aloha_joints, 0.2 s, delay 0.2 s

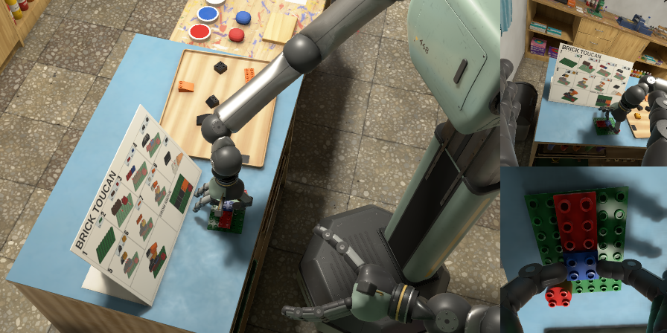R joints 35 10 -39 54 -66 -59 120, 541 -112 813, 1 0 -100, 89 -45 1, 25, tips 0 -24 129, 23 84 142, 0 19 131, -23 88 140. L joints -8 39 35 126 -68 6 164, 510 288 1266, 70 -67 -24, -61 -74 26, 126, tips 0 76 145, 23 -74 147, 0 -74 147, -23 -74 147. Torso joints 925. Base. Camera 733 586 2166, -18 -50 -85, -95 32 2
[-0.141, 0.672, 0.617, 2.206, -1.183, 0.100, 2.862, 1.00, 0.000, 0.076, 0.145, 0.023, -0.074, 0.147, 0.000, -0.074, 0.147, -0.023, -0.074, 0.147, 0.605, 0.174, -0.684, 0.937, -1.149, -1.037, 2.090, 0.20, 0.000, -0.024, 0.129, 0.023, 0.084, 0.142, 0.000, 0.019, 0.131, -0.023, 0.088, 0.140, 0.925, 0.000, 0.000, 0.000]

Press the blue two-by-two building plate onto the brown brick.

[-0.139, 0.673, 0.614, 2.204, -1.182, 0.099, 2.862, 1.00, 0.000, 0.076, 0.145, 0.023, -0.074, 0.147, 0.000, -0.074, 0.147, -0.023, -0.074, 0.147, 0.607, 0.172, -0.698, 0.914, -1.115, -1.021, 2.063, 0.08, 0.000, -0.017, 0.126, 0.023, 0.083, 0.142, 0.000, 0.009, 0.127, -0.023, 0.086, 0.142, 0.925, 0.000, 0.000, 0.000]
